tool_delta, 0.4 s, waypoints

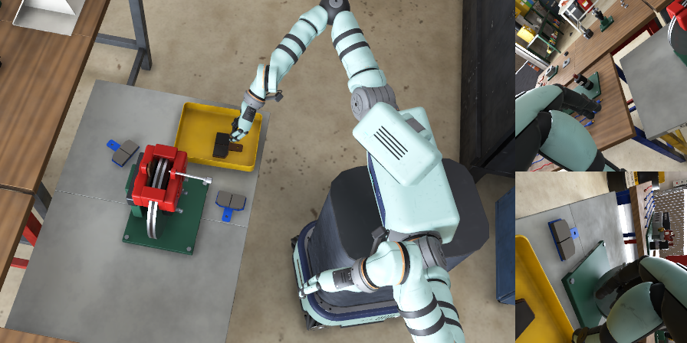R 33 1477 844, -50 86 7, -14 0 -99, 25, tips 13 13 105, 13 65 106, 6 36 62. L 223 1139 291, 0 100 0, 99 0 15, 81, tips 13 10 103, 18 -89 104, 3 -90 105. Base. Camera 1628, 6 90 43, 100 -7 0

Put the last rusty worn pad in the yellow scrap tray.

R382567405500500501500t501499500i500500500m500500500 L500499500500500500500 B500500500
